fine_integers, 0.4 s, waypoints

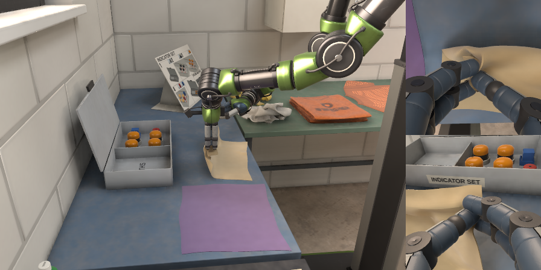R 502 -313 112, 91 27 -30, 28 -96 -1, 0, tips 0 -2 145, 12 -1 146, -12 6 147. L 540 -83 104, 0 0 -100, -10 -100 0, 0, tips 0 7 146, 12 -3 147, -12 -3 147. Base. Camera 645 933 594, -7 -91 -41, -100 8 -1
50182,-31348,11212,-23817,-3408,-17379,0,0,-214,14504,1151,-105,14606,-1152,603,14732,54046,-8267,10425,31337,-1552,35,0,0,652,14550,1151,-295,14740,-1152,-314,14728,0,0,0

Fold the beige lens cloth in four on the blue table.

51362,-31643,10612,-23881,-3352,-17386,54,0,2331,12915,1152,-2015,13432,-1151,-1691,13507,55243,-8364,10025,31441,-1390,27,33,0,-2094,12851,1151,1938,13480,-1151,1905,13473,-17,9,0
